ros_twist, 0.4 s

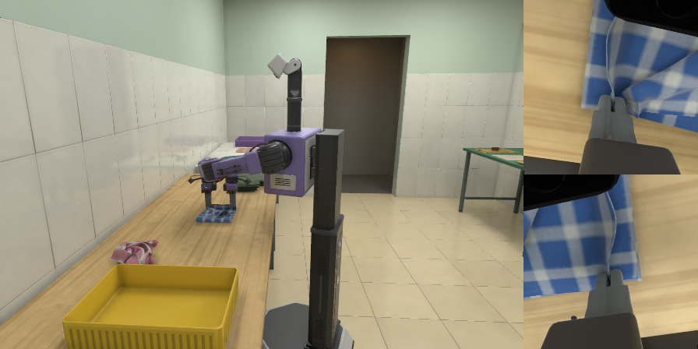R 413 -118 34, -1 0 -100, 30 -96 0, 2. L 539 -79 35, 0 0 -100, -30 95 0, 2. Base. Camera -349 1407 616, 35 -90 -24, -93 -36 -1

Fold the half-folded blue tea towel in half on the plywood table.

right_twist: {linear: {x: 0.004, y: -0.019, z: -0.022}, angular: {x: 0.01, y: -0.02, z: 0.00}}
right_gripper: {position: 0.003}
left_twist: {linear: {x: 0.008, y: -0.016, z: -0.009}, angular: {x: -0.01, y: 0.02, z: 0.00}}
left_gripper: {position: 0.000}
cmd_vel: {linear: {x: 0.000, y: 0.000}, angular: {z: 0.000}}
